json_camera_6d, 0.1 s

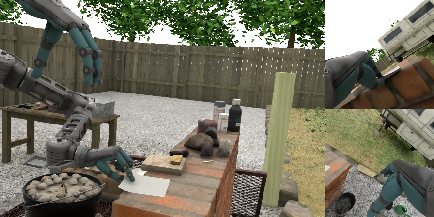R -167 -58 549, -8 98 16, 95 12 -28, 96, tips 15 -12 123, 21 106 124, 4 106 125, -13 107 122. L -94 196 891, 70 71 -1, -70 69 20, 0, tips 15 -38 124, 16 -54 126, 6 -43 74, -10 -40 66. Base. Camera 1279, 8 -98 -16
{"right": {"position": [-0.167, -0.058, 0.549], "rotation": [0.294, -0.126, 0.947, 0.953, 0.120, -0.280], "gripper": 0.096, "thumb": [0.015, -0.012, 0.123], "index": [0.021, 0.106, 0.124], "middle": [0.004, 0.106, 0.125], "ring": [-0.013, 0.107, 0.122]}, "left": {"position": [-0.094, 0.196, 0.891], "rotation": [-0.148, 0.138, -0.979, -0.697, 0.688, 0.203], "gripper": 0.000, "thumb": [0.015, -0.038, 0.124], "index": [0.016, -0.054, 0.126], "middle": [0.006, -0.043, 0.074], "ring": [-0.010, -0.040, 0.066]}, "base": [0.000, 0.000, 0.000]}

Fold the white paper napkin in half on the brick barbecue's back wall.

{"right": {"position": [-0.167, -0.057, 0.549], "rotation": [0.294, -0.126, 0.947, 0.953, 0.120, -0.280], "gripper": 0.096, "thumb": [0.015, -0.012, 0.123], "index": [0.021, 0.106, 0.124], "middle": [0.004, 0.106, 0.125], "ring": [-0.013, 0.107, 0.122]}, "left": {"position": [-0.093, 0.191, 0.890], "rotation": [-0.148, 0.137, -0.979, -0.722, 0.662, 0.202], "gripper": 0.000, "thumb": [0.015, -0.043, 0.124], "index": [0.017, -0.049, 0.125], "middle": [0.006, -0.044, 0.074], "ring": [-0.010, -0.040, 0.066]}, "base": [0.000, 0.000, 0.000]}
